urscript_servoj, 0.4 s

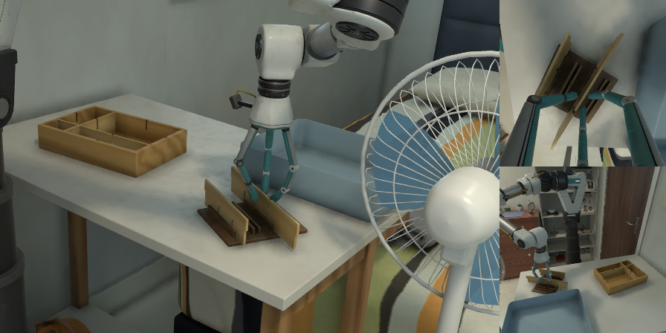R joints 51 73 -78 104 -108 68 -107, 390 -354 60, 0 0 -100, 77 -64 0, 25, tips 0 -19 200, 17 10 199, -16 10 200. Torso joints 473. Camera -721 -772 606, 86 35 -38, 40 -91 7
servoj([0.8899, 1.2671, -1.3683, 1.8144, -1.8892, 1.1847, -1.8634])
rq_move(218)
set_thumb([0.000, -0.019, 0.200])
set_index([0.017, 0.010, 0.199])
set_middle([-0.016, 0.010, 0.200])
set_torso([0.473])

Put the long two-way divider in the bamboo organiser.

servoj([0.8843, 1.2622, -1.3706, 1.8085, -1.8977, 1.1761, -1.8602])
set_middle([-0.016, 0.009, 0.200])
